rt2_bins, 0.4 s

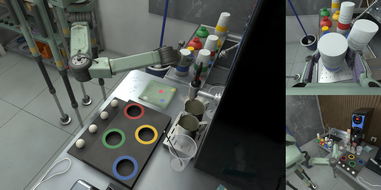R 749 173 878, 3 82 -58, 100 -4 0, 67. Base. Camera 1066 -709 1578, -37 57 -73, 84 55 0

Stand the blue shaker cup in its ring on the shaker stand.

0 128 123 141 125 126 128 134 128 128 128
